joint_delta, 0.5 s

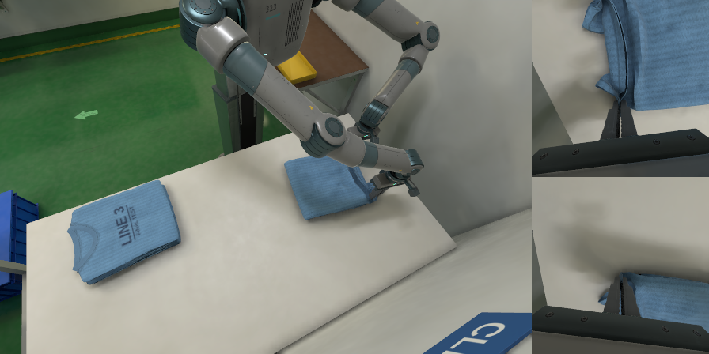R joints 68 -10 -101 42 79 -70 81, 659 110 24, 0 0 -100, -42 -91 0, 5. L joints 62 42 -102 114 57 -72 55, 451 201 24, -1 0 -100, -42 -91 1, 4. Torso joints 855. Base. Camera 664 -541 921, -35 34 -87, 64 76 5

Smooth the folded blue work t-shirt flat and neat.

R521521484549517497526495 L510500504520507484512496 B500500500
